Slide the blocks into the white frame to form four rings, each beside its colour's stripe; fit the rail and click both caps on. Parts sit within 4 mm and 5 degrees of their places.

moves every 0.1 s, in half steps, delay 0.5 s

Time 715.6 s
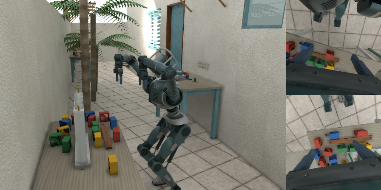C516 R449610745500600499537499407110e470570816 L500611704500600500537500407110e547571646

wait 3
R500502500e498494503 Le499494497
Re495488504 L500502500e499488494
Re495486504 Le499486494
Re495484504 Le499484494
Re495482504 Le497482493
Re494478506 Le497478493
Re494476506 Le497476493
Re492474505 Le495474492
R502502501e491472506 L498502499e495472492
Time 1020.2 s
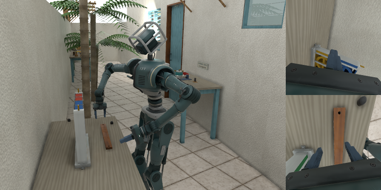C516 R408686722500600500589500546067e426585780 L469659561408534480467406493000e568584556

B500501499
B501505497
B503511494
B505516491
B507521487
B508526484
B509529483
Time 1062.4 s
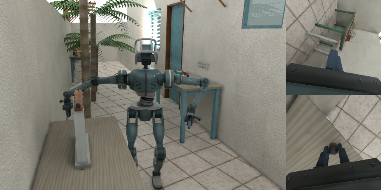C516 R321703776500600500525500597026e384621809 L594691683477534409492406467000e642616770

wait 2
R500502500e497492498
Re491474492
Re489462488
Re490458486
Re487462483
R502500501e487462480
Re490464479 Le500500500
Re491468477
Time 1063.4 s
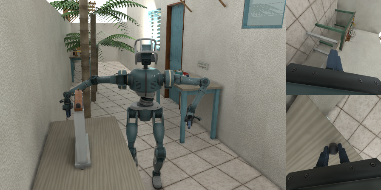C516 R321703776500600500525500597026e382617807 L594691683477534409492406467000e642616770

hold
hold
hold
R510476485
R520450468
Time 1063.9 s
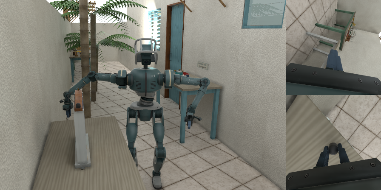C516 R321703776500600500525500597026e379607802 L594691683477534409492406467000e642616770

R532426454
R536410443
R540402438
R541402436
R542402434e513466506
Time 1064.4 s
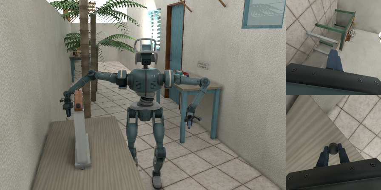C516 R323698772500600500525500597026e380602802 L594691683477534409492406467000e642616770

R542402434e511474505
R541402436
R540402438
R539402435
R539402435
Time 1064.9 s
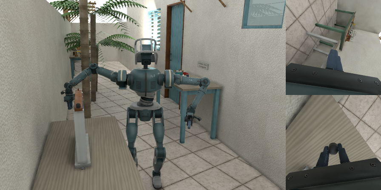C516 R334671755499600500525500597026e384588805 L594691683477534409492406467000e642616770

R542404434e493488474
R542404434e488492466
R541406431
R543408428
R547414423500500500500
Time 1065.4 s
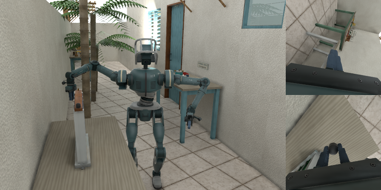C516 R346643738500600500525500597026e385581802 L594691683477534409492406467000e642616770

R549420420
R552430414
R557438410e514452421
R560452405e538426422
R558466404e545432422
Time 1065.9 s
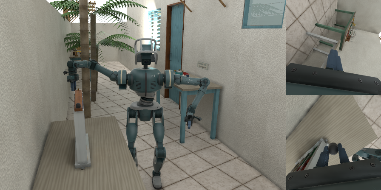C516 R358617719500600500524500597026e381578788 L594691683477534409492406467000e642616770

R548482421
R533494445
R515498472
R504498490
hold
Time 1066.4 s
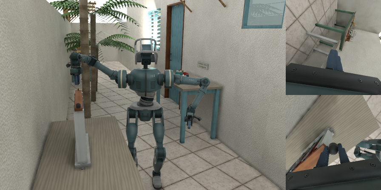C516 R374602695500600501524499597026e387563766 L594691683477534409492406467000e642616770

hold
hold
hold
R492516502
R483530504
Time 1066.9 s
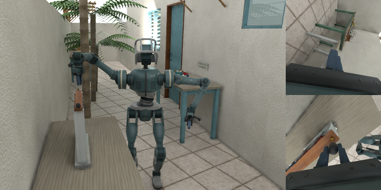C516 R379601687500600500524500597026e390560759 L594691683477534409492406467000e642616770

R483532504
R490528501
R497522501
R499518502
R500520500
R500522500
R500514500
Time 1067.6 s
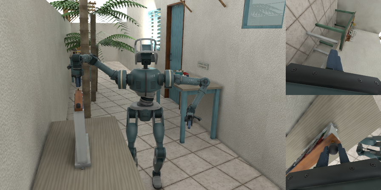C516 R376607688500600500524500597026e388563760 L594691683477534409492406467000e642616770

hold
hold
R500510500
R500514500
R500516500
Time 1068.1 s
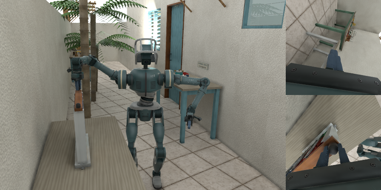C516 R376612688500600500525500597026e387565761 L594691683477534409492406467000e642616770

hold
R500516500501500498500
hold
hold
R500522500
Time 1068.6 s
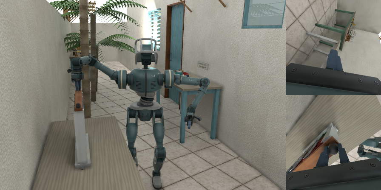C516 R376612688500600499525501597026e386565761 L594691683477534409492406467000e642616770

R500528500
R500530500
hold
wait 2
R500512500501500498500
R500500500498500499500
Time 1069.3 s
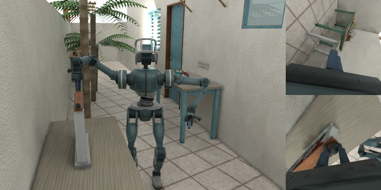C516 R376612688499600498525502597027e386565762 L594691683477534409492406467000e642616770

R500498500
hold
hold
hold
hold
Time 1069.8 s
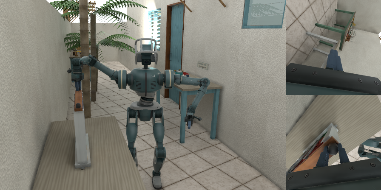C516 R376613688500600499525501597026e386565762 L594691683477534409492406467000e642616770

R500498500499500502520
hold
R500498500
hold
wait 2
R500490500 L500500500500500500540
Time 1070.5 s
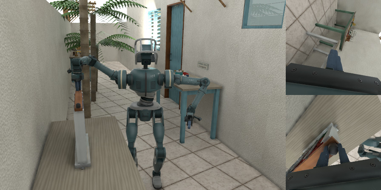C516 R376612688499600499525502597033e386565762 L594691683477534409492406467000e642616770

R500470500 L500500500500500500540
R504454500 L500500500500500500540
R512450503 L500500500500500500540
R532456509 L500500500500500500540
R562470518 L500500500500500500540
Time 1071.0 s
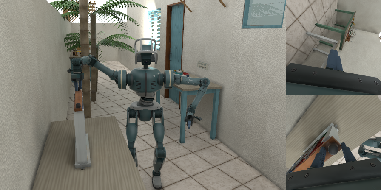C516 R376612688499600498525502597046e386565762 L594691683477534409492406467000e642616770

R587482524e510486530
R603490528
R608494531
R608494531
R593496526
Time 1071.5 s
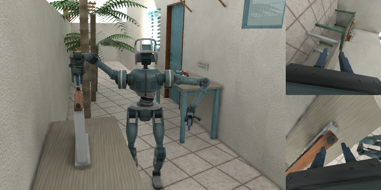C516 R383600690499600498525502597046e390559764 L594691683477534409492406467042e642616770

R568498520e507492507
R540498511e497504501
R517500504
hold
hold
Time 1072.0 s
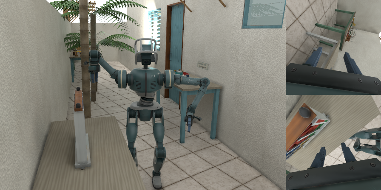C516 R411598698498600498525502597046e396554771 L594691683477534409492406467064e642616770

hold
hold
hold
hold
hold
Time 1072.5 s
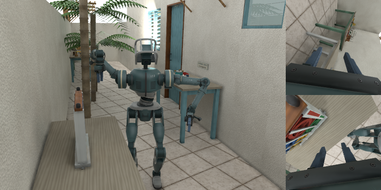C516 R417598699499600498525502597046e395554771 L594691683477534409492406467064e642616770

hold
hold
hold
hold
hold
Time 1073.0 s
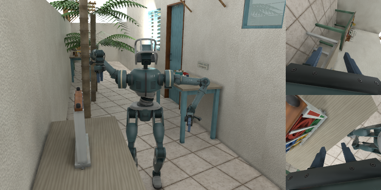C516 R416598699499600498525502597046e395554771 L594691683477534409492406467064e642616770

done
